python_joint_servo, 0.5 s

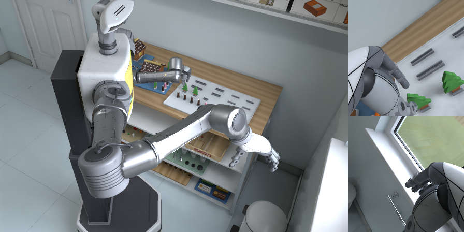R joints 78 108 -66 128 86 -61 46, 543 -444 495, 0 0 -100, 100 0 0, 104, tips 9 -10 133, 25 112 135, 7 113 135, -11 113 131. L joints -12 28 -2 119 -10 -88 68, 417 514 79, 3 4 -100, -49 -87 -5, 15, tips 15 -29 134, 16 -73 135, 7 -47 80, -11 -43 71. Torso joints 842. Base. Camera 251 -1039 1265, 5 72 -69, 100 -3 4
right.servo_j([1.364, 1.879, -1.150, 2.226, 1.496, -1.066, 0.798])
right.gripper.move(0.104)
right.move_thumb(0.009, -0.010, 0.133)
right.move_index(0.025, 0.112, 0.135)
right.move_middle(0.007, 0.113, 0.135)
right.move_ring(-0.011, 0.113, 0.131)
left.servo_j([-0.218, 0.485, -0.033, 2.068, -0.171, -1.533, 1.193])
left.gripper.move(0.015)
left.move_thumb(0.015, -0.029, 0.134)
left.move_index(0.016, -0.073, 0.135)
left.move_middle(0.007, -0.047, 0.080)
left.move_ring(-0.011, -0.043, 0.071)
torso.move(0.842)
base.move(0.000, 0.000, 0.000)

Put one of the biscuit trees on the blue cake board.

left.servo_j([-0.225, 0.475, -0.046, 2.029, -0.189, -1.489, 1.208])
left.move_thumb(0.015, -0.028, 0.134)
